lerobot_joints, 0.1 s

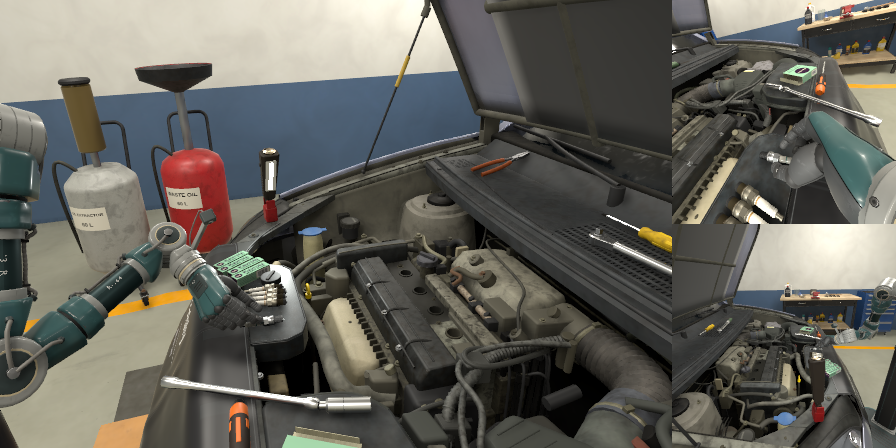R joints -27 14 10 130 -42 -100 141, 272 -429 910, 51 -53 -68, -72 -69 1, 13, tips 15 27 124, 15 66 125, 6 44 74, -10 40 66, -21 39 59. Torso joints 775. Camera -242 -938 1404, 78 48 -41, 51 -86 -4
{"j1.pos": -27.0, "j2.pos": 13.6, "j3.pos": 9.6, "j4.pos": 129.5, "j5.pos": -41.8, "j6.pos": -100.0, "j7.pos": 140.9, "grip.pos": 14, "thumb_x.pos": 15.2, "thumb_y.pos": 26.8, "thumb_z.pos": 124.4, "index_x.pos": 15.3, "index_y.pos": 66.2, "index_z.pos": 125.4, "middle_x.pos": 6.0, "middle_y.pos": 43.6, "middle_z.pos": 74.0, "ring_x.pos": -10.1, "ring_y.pos": 39.7, "ring_z.pos": 65.9, "little_x.pos": -21.4, "little_y.pos": 38.8, "little_z.pos": 59.2, "t1.pos": 774.7}

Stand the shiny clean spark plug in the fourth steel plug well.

{"j1.pos": -27.2, "j2.pos": 13.0, "j3.pos": 9.6, "j4.pos": 127.3, "j5.pos": -42.1, "j6.pos": -97.9, "j7.pos": 142.4, "grip.pos": 13, "thumb_x.pos": 15.3, "thumb_y.pos": 26.7, "thumb_z.pos": 124.4, "index_x.pos": 15.1, "index_y.pos": 66.3, "index_z.pos": 125.4, "middle_x.pos": 5.9, "middle_y.pos": 43.7, "middle_z.pos": 74.1, "ring_x.pos": -10.2, "ring_y.pos": 40.0, "ring_z.pos": 66.0, "little_x.pos": -21.1, "little_y.pos": 38.8, "little_z.pos": 59.0, "t1.pos": 774.3}
